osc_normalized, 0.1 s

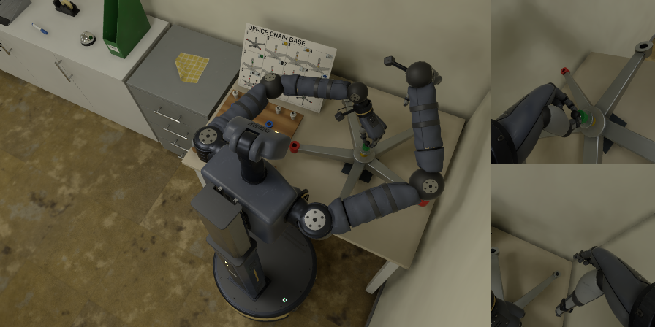R 620 -220 1175, 0 0 -100, 100 0 0, 96, tips 15 -12 123, 21 106 124, 4 106 125, -13 107 122, -28 104 102. L 489 -162 953, -1 0 -100, 18 98 0, 4, tips 15 -33 124, 16 -59 125, 7 -45 63, -10 -43 56, -22 -41 51. Base. Camera -302 -423 2300, 29 37 -88, 65 -76 -11

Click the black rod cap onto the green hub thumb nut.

[0.000, 0.000, 0.000, 0.000, 0.000, 0.000, -1.00, 0.000, 0.000, 0.000, 0.000, 0.000, 0.000, 0.000, 0.000, 0.000, 0.000, 0.000, 0.000, 0.000, 0.000, 0.000, 0.003, 0.001, -0.023, 0.000, 0.000, 0.000, 1.00, 0.006, -0.038, -0.031, 0.009, 0.035, -0.034, 0.000, 0.000, 0.000, 0.000, 0.000, 0.000, 0.000, 0.000, 0.000, 0.000, 0.000, 0.000]
